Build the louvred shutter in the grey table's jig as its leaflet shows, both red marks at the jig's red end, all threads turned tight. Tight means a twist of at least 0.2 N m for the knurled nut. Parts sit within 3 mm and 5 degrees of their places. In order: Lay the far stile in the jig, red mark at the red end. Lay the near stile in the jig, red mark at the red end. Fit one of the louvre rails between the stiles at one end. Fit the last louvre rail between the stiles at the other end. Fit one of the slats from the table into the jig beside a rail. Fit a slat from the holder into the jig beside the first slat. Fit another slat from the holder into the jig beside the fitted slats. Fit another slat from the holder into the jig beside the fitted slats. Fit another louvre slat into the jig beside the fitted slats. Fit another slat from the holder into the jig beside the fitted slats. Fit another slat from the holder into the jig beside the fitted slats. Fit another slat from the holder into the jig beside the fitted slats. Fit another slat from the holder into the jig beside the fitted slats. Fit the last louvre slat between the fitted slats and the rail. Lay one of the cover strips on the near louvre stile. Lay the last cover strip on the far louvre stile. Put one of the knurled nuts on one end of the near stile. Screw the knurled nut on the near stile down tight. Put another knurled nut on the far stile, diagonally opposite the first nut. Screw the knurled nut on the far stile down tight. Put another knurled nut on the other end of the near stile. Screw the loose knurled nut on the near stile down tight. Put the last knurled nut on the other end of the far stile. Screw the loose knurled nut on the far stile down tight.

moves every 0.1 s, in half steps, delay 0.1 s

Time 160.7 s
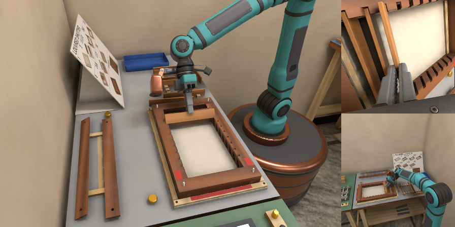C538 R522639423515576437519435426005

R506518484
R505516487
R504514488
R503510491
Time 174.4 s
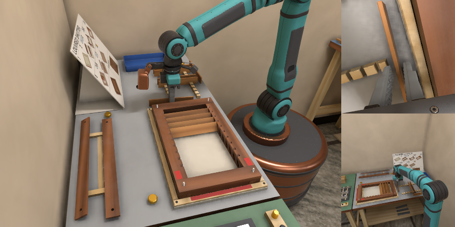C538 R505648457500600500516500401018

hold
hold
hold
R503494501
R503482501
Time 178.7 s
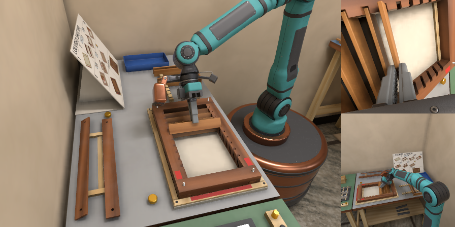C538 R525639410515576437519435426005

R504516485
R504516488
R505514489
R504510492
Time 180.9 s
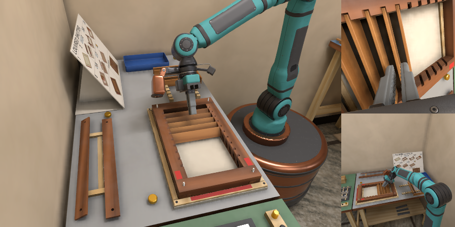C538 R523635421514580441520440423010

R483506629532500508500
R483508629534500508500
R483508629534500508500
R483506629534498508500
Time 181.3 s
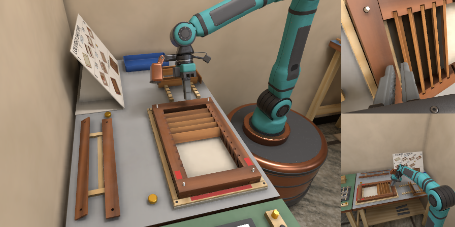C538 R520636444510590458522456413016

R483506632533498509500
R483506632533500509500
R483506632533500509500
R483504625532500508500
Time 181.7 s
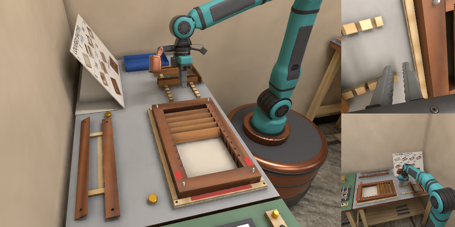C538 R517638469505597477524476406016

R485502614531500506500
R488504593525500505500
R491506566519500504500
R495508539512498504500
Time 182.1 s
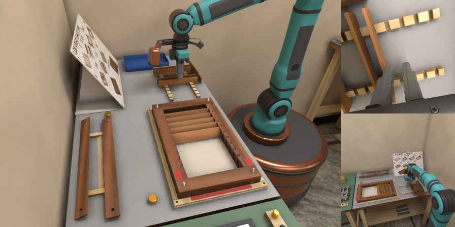C538 R514639490502600494524494403016

hold
hold
R501498502
hold
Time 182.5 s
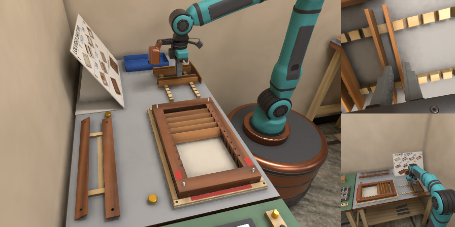C538 R513640495500600499525499403016

hold
R503506501
R503514501500502500500
R503522501
R502526499
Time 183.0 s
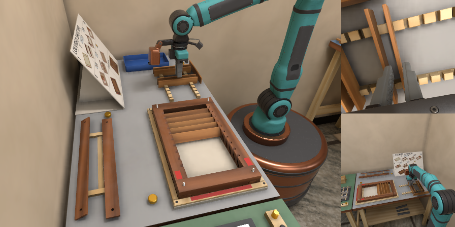C538 R513641495500600500525500403016

R502524499
R502520499
R503512501
hold
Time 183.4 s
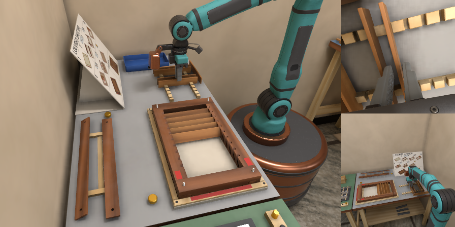C538 R513646495500600500524500403016

hold
R503496501500500500484
hold
hold
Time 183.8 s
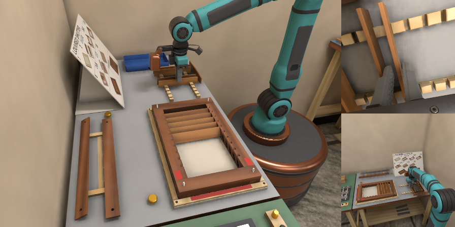C538 R513647495500600500524500403005

R500498500
R500496500
R502482499
R503466493
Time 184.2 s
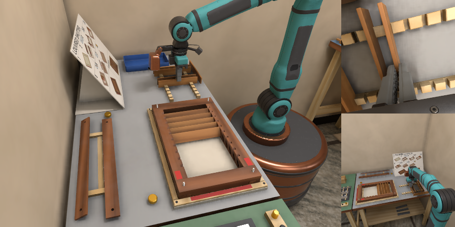C538 R513646495500600500524500403005

R506452477496500501500
R508448451489500498500
R513454419482500495500
R518464394476500492500
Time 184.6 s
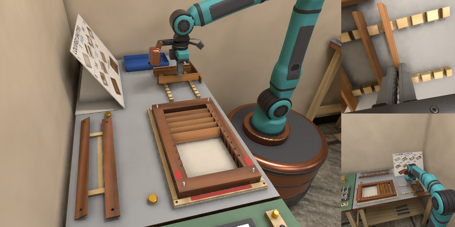C538 R514638489501600496524496403005

R521472380471500493500
R522474375470500491500
R522478372468500492500
R522480372468500492500
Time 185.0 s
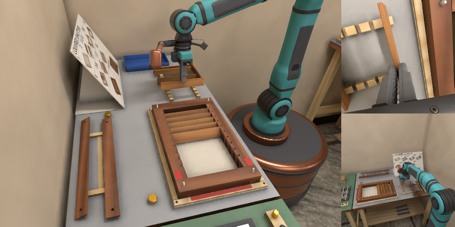C538 R517633467506598479524479405005

R521486373469500494500
R521490373469500494500
R522498372468500492500
R522504372468500492500
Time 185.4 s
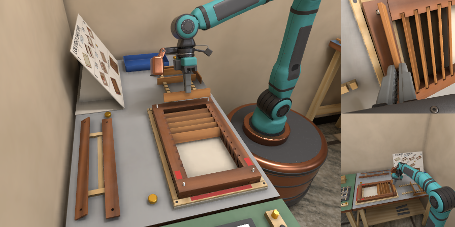C538 R521631443509592462523461411005

R522508375470500491500
R520510376470500491500
R520510386471500493500
R518510398474500493500
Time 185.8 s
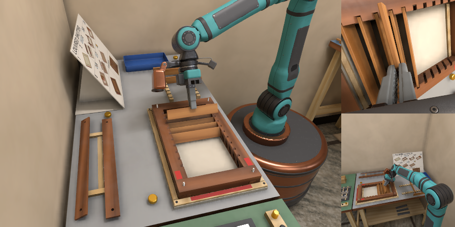C538 R524633419514583446521444420005

R513514426482502495500
R509518453
R505514479
R504504492498500501500
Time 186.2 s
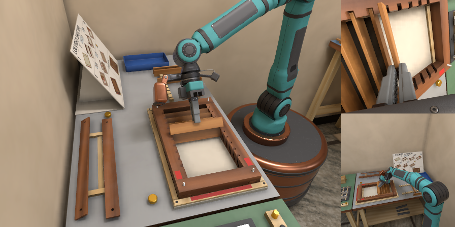C538 R527636406516577438519436426005

hold
R501498502
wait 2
R501498504499502503500
R501498504499504506500
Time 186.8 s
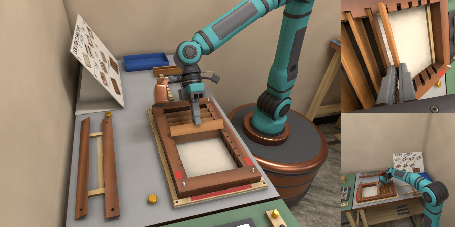C538 R527636405516577438519436426005

R503500501499504506500
R503504498
R505504497
R504502499
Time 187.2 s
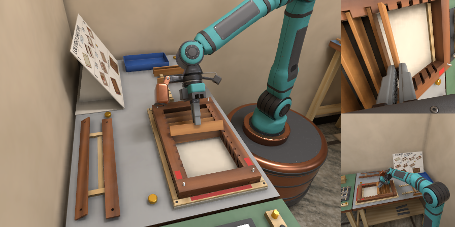C538 R527637405512577437519436426005

R504504499500500500500
R505506497501498497500
R502508492501496497500
R502512489501496497500
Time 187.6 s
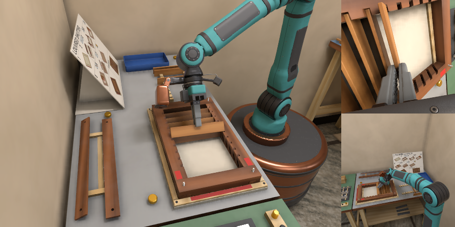C538 R527638404513576437518435426005

R503516486
R504518485
R505518487
R505518487
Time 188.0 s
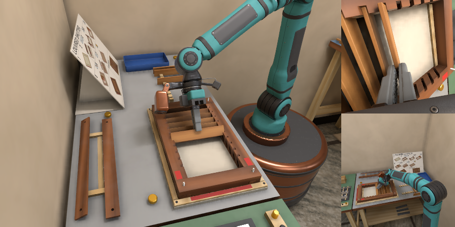C538 R528641401516576437519435426005

R505514489
R504512492
R504508495
R502504496
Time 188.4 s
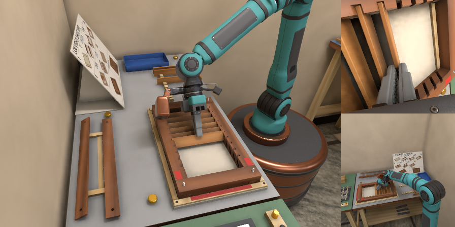C538 R528644399515576437519435426005

R500502500
hold
hold
R501500502501500502510
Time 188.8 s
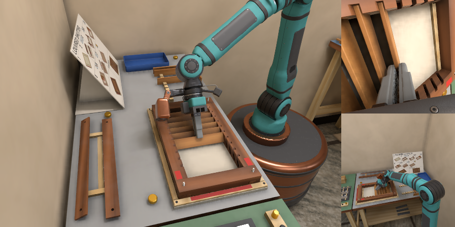C538 R529645398516576437519435426005

R501500502501500502505
hold
R501496502500500500500
R500490507
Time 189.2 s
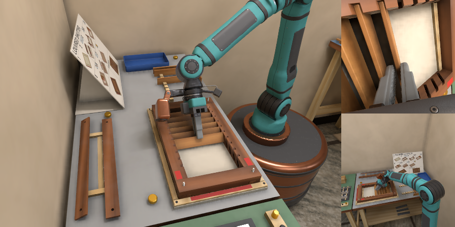C538 R529645398516577438519436426010

R497482514
R495468525
R492452539
R488448561503500501500
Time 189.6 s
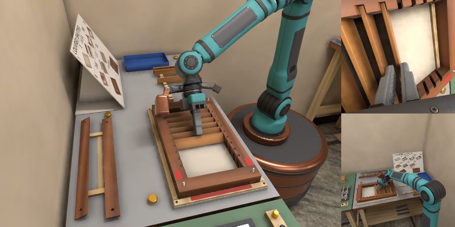C538 R528642401516577438519436426010

R486456587509500503500
R480474607518500505500
R479490620523500506500
R481502626526500507508
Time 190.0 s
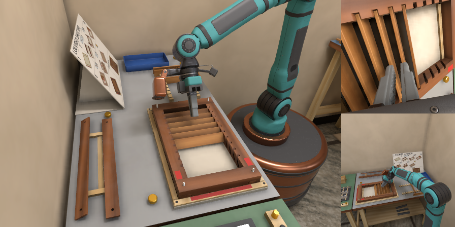C538 R525635417514581443520441421010

R482506630529500507500
R482506630529500507500
R482506630529500507500
R480506632529500507500
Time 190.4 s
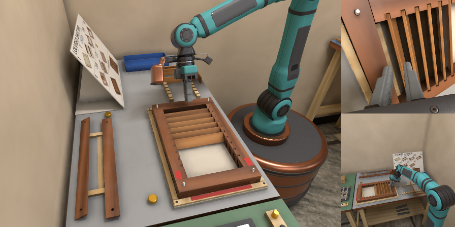C538 R521636441511590458522456413018

R482504630529498507500
R480504632529498507500
R479504630529500507500
R480504632529500507500
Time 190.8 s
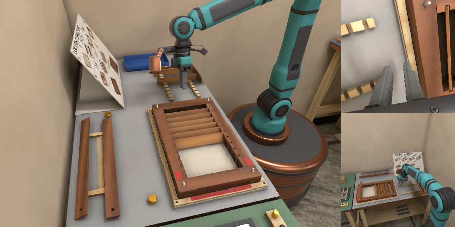C538 R517637465507596474524473407018

R482504630529500507500
R483504625527498508500
R483502615526498507500
R486504594522500507500
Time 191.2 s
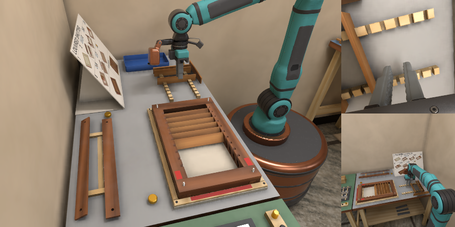C538 R513638489502599490525490404018

R490506567517500503500
R495506539511500502500
R498504518
hold
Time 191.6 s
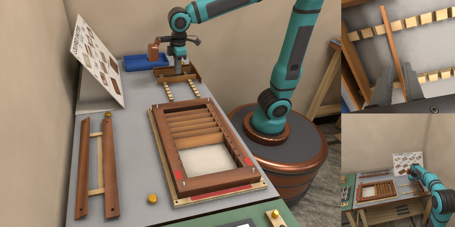C538 R512640501501600499525499403018

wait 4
R502498499
hold
R502498499
R502498499
hold
hold
